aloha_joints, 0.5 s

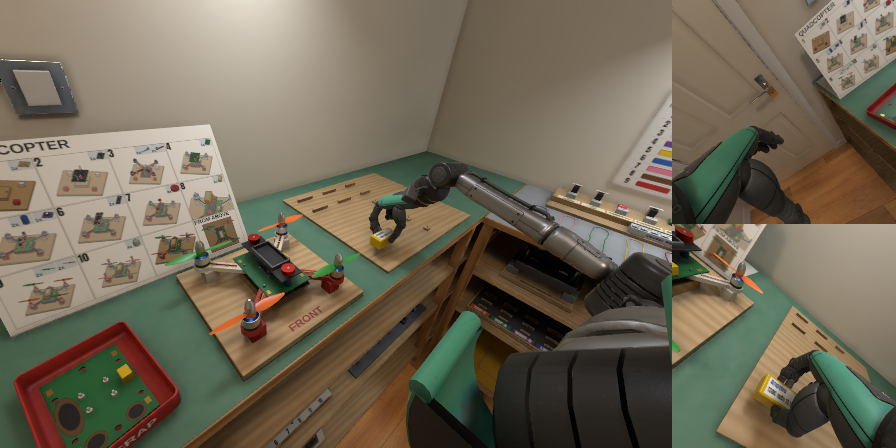R joints 137 109 -121 93 86 -60 -12, 421 -596 923, -1 0 -100, 100 -4 -1, 28, tips 15 26 124, 24 70 125, 7 70 125, -10 42 56, -22 42 51. L joints 53 75 -14 130 74 -95 42, 432 286 1086, 1 0 -100, -100 1 -1, 96, tips 15 12 123, 21 -106 124, 4 -106 125, -13 -107 122, -28 -104 102. Torso joints 228. Base. Head -46 26. Camera 129 -66 1301, 56 -64 -53, -71 -70 10
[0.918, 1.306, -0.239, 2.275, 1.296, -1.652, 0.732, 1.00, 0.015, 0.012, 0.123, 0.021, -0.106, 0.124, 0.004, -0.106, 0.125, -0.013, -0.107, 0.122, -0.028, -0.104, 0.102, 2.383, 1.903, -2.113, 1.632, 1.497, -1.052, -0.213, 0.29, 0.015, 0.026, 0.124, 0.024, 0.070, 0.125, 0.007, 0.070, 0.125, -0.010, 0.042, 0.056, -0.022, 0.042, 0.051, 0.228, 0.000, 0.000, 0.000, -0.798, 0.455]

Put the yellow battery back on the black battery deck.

[0.910, 1.309, -0.239, 2.275, 1.295, -1.646, 0.732, 1.00, 0.015, 0.012, 0.123, 0.021, -0.106, 0.124, 0.004, -0.106, 0.125, -0.013, -0.107, 0.122, -0.028, -0.104, 0.102, 2.447, 1.801, -2.098, 1.666, 1.722, -1.194, -0.483, 0.14, 0.017, 0.052, 0.115, 0.022, 0.057, 0.122, 0.006, 0.055, 0.120, -0.010, 0.042, 0.056, -0.021, 0.041, 0.052, 0.229, 0.000, 0.000, 0.000, -0.796, 0.455]
